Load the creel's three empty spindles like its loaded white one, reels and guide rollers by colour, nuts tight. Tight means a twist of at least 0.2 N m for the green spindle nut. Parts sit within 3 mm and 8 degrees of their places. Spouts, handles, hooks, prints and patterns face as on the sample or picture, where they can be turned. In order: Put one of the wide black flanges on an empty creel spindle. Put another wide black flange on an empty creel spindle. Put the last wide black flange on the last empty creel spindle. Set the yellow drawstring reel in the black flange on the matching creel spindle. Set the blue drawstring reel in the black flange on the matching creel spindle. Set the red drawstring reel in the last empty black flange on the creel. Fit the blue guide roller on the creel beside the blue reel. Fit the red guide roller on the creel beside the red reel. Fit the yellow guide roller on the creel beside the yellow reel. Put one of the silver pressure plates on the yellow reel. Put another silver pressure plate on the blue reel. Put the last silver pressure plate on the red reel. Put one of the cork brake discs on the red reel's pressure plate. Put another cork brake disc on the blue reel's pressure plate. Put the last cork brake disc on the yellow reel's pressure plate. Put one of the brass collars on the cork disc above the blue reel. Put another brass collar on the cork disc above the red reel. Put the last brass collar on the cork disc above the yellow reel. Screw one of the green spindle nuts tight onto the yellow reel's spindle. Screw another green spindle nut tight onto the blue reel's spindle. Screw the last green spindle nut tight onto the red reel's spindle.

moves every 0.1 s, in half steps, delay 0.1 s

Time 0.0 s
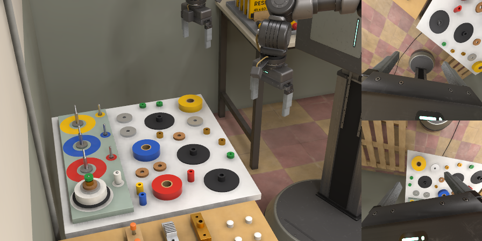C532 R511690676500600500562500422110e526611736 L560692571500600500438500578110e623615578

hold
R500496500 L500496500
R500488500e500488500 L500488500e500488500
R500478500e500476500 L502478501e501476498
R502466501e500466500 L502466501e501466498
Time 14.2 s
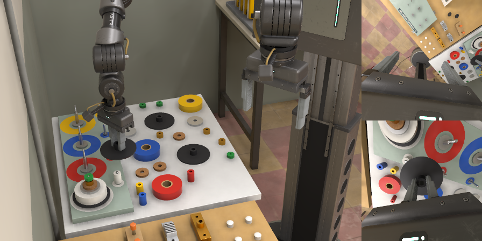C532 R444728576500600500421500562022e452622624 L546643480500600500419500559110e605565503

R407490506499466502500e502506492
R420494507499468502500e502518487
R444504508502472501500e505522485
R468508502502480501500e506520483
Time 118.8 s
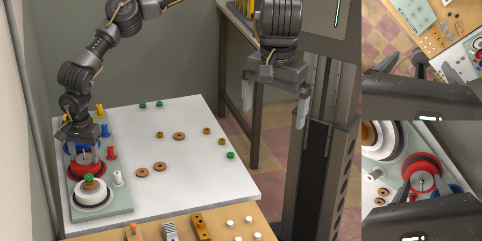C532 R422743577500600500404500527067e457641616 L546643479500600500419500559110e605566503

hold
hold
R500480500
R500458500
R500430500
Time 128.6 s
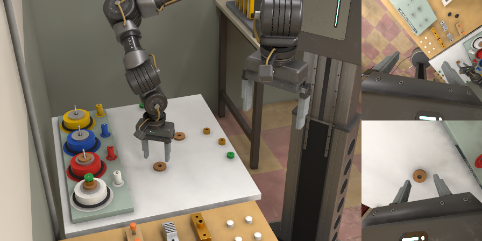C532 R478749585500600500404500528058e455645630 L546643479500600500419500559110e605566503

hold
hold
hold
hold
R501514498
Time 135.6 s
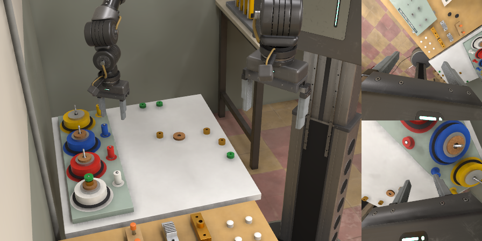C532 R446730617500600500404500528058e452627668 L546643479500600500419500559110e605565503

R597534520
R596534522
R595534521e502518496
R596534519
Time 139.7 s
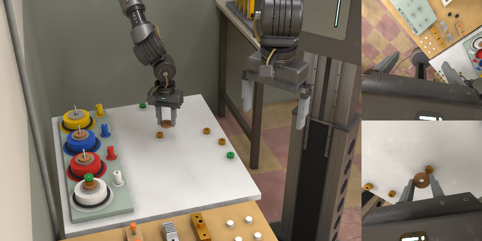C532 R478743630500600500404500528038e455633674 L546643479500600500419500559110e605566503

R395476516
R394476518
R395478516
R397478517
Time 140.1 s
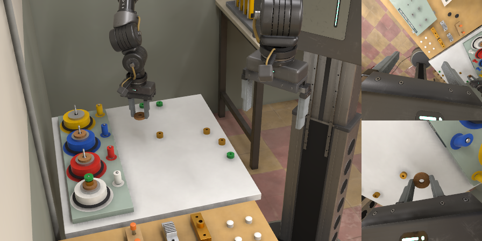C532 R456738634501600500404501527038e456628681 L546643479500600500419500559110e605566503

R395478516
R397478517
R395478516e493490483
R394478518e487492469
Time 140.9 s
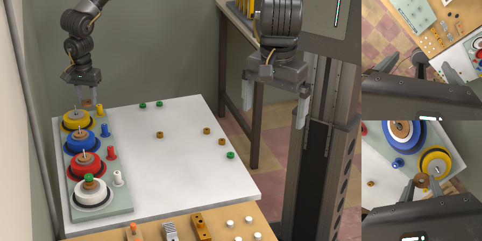C532 R411729641501600500404501527038e453627670 L546643479500600500419500559110e605565503

R465506507
R485506503
hold
hold
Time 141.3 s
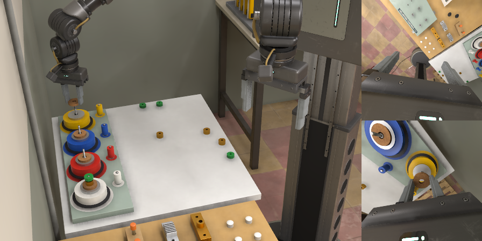C532 R404730643500600500404500527038e452628666 L546643479500600500419500559110e605565503

hold
hold
hold
R500512500
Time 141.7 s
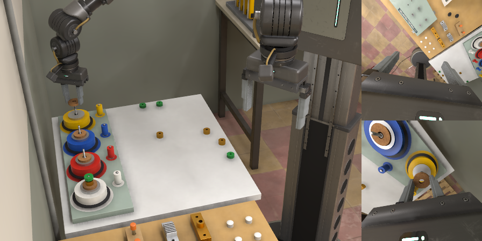C532 R404730643500600500404500527038e452628666 L546643480500600500419500559110e605565503

R500524500
R500536500
R500542500
R501540503
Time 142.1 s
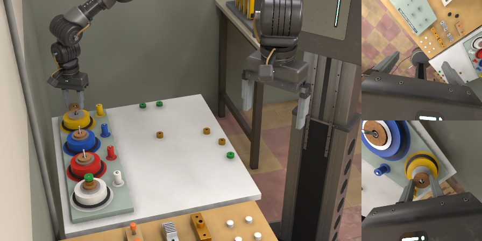C532 R404737643500600500404500527038e452633662 L546643479500600500419500559110e605565503

R502532501
R500516500
hold
hold
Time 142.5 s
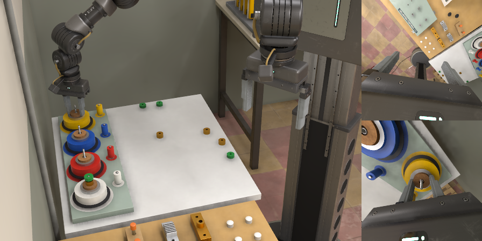C532 R404741643500600500404500527038e452635661 L546643479500600500419500559110e605565503

hold
R500500500500500500513
hold
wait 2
R503500499
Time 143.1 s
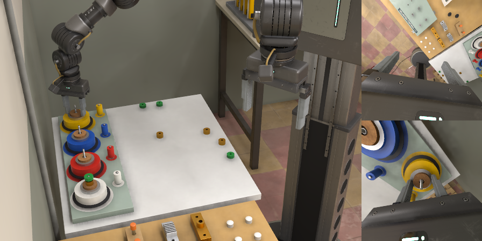C532 R404741643500600500404500527051e452636660 L546643479500600500419500559110e605566503

hold
hold
hold
R500480500
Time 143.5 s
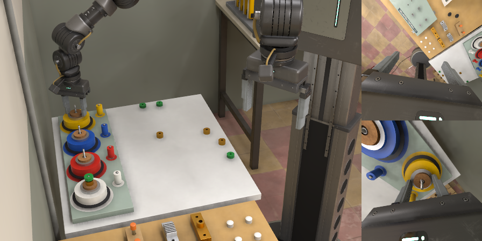C532 R404741643500600500404500527051e452636661 L546643479500600500419500559110e605566503

R500456500
R500428500
R510414498500500500489
R542434492
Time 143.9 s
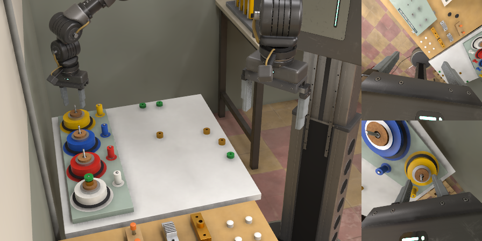C532 R404728642500600500404500527048e452627667 L546643479500600500419500559110e605566503

R576466487
R596500484
R601522482
R601534482
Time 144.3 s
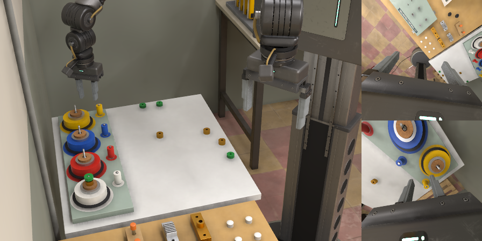C532 R423726639499600500404499527040e455624680 L546643480500600500419500559110e605566503

R599538481
R599540481
R599540481e498508495
R599538483
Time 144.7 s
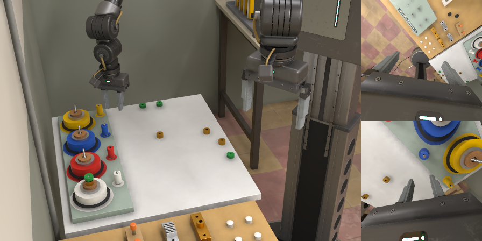C532 R444734635500600500404499528040e456626681 L546643479500600500419500559110e605566503

R598536480
R599540483
R595540481
R587538484
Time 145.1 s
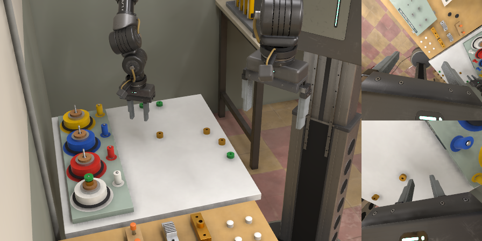C532 R466743631500600500404500528040e455632675 L546643480500600500419500559110e605566503

R574536486
R551532492
R529524497
R513512497
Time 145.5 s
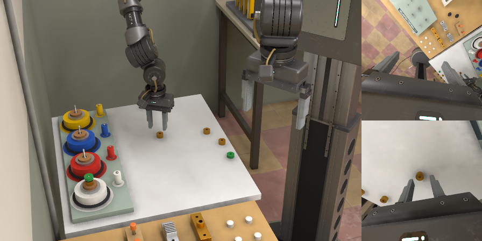C532 R477750629500600500404500528040e454638669 L546643479500600500419500559110e605566503

R503504499
hold
hold
hold
R500514500
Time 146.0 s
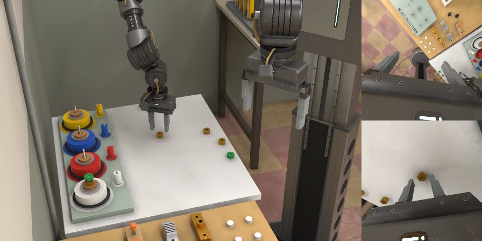C532 R478750629500600500404500528040e454638669 L546643479500600500419500559110e605566503

R500528500
R500530500e499512484
R498524499
R500514500
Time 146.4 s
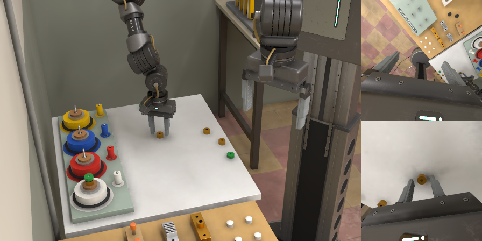C532 R478755629500600500404500528040e454641666 L546643480500600500419500559110e605565503

hold
hold
R500498500500500500475
hold
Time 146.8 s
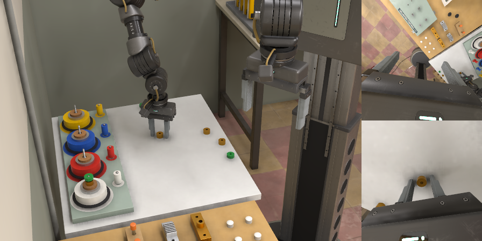C532 R478757628500600500404500528040e455642666 L546643480500600500419500559110e605565503

hold
hold
hold
hold
hold
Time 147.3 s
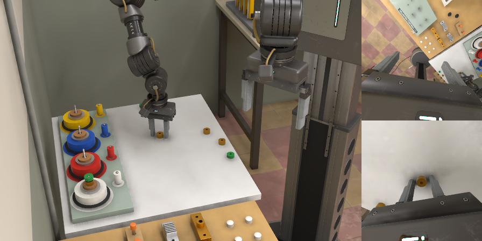C532 R477757628500600500404500528031e455642666 L546643479500600500419500559110e605565503

hold
hold
R500500500500500500492
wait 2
R496480500
R486460497
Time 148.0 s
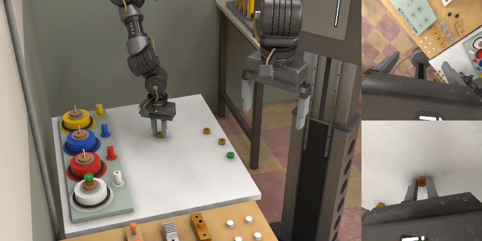C532 R477756629500600500404500528022e455642666 L546643479500600500419500559110e605565503

R462444487
R438438482
R418444476
R406454472
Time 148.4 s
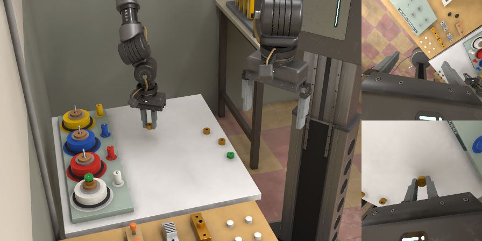C532 R465743625500600500404500528022e454633670 L546643480500600500419500559110e605565503

R403464471
R401468470
R399470469
R401470470e490486461
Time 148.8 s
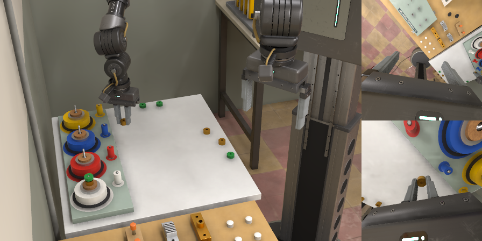C532 R443736619501600500404501528022e452629667 L546643480500600500419500559110e605565503

R401470470e489486452
R401472470
R406476472
R416482475
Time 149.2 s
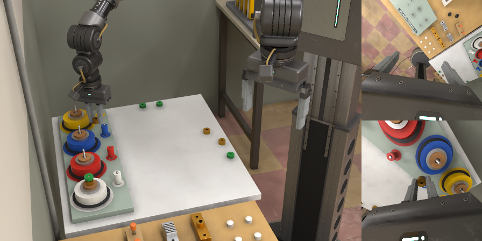C532 R422730612501600500404501528022e450627655 L546643479500600500419500559110e605566503

R441494483
R467502490
R486504497
hold
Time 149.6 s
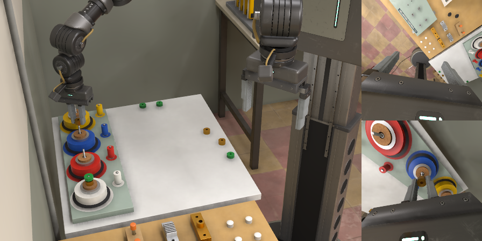C532 R413729610500600500404500527022e450628647 L546643479500600500419500559110e605566503

hold
hold
hold
R500504500
R500510500
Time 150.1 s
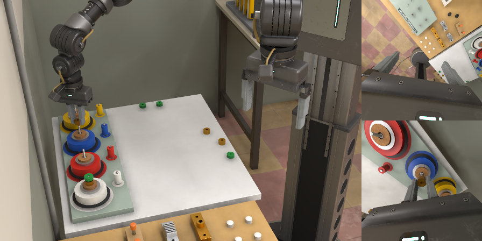C532 R413730610500600500404500527022e450628648 L546643479500600500419500559110e605566503

R502526501
R502540501
R500538500
R500530500
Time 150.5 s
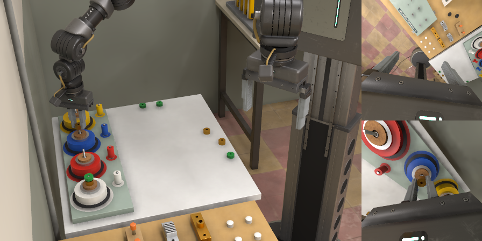C532 R413735610500600500404500528022e450632646 L546643480500600500419500559110e605566503

R500516500
hold
hold
hold
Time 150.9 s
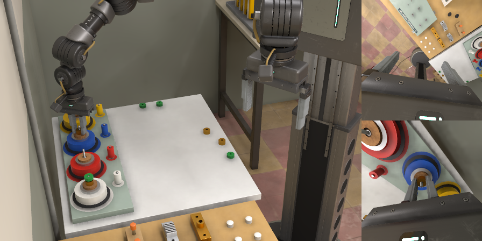C532 R413739610500600500404500527022e451634644 L546643479500600500419500559110e605566503

R500500500500500500511
hold
hold
hold
hold
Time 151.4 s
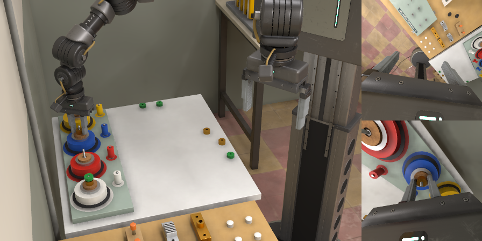C532 R413739610500600500404500527033e451634644 L546643479500600500419500559110e605566503

hold
R501478498500500500507
R503454499
R504424500
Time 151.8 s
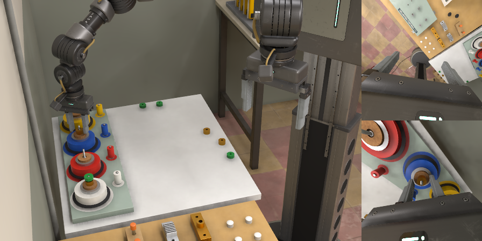C532 R413736610500600500404500527040e451633645 L546643479500600500419500559110e605566503

R513408502
R547428504
R587464506
R605496509
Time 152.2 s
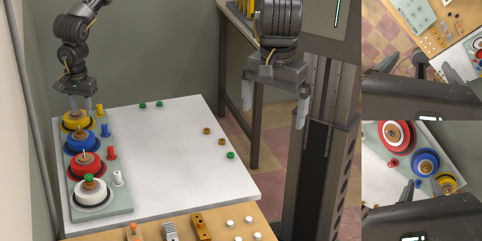C532 R423720611500600500404500527040e450623657 L546643479500600500419500559110e605566503

R608516508e504500536
R609528506
R610530504
R611530507
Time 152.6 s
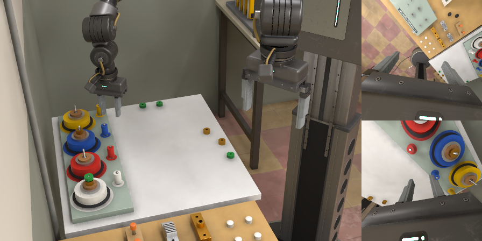C532 R446725612499600500404499528040e451624664 L546643480500600500419500559110e605566503

R611528507
R608528508
R608528508
R606528507
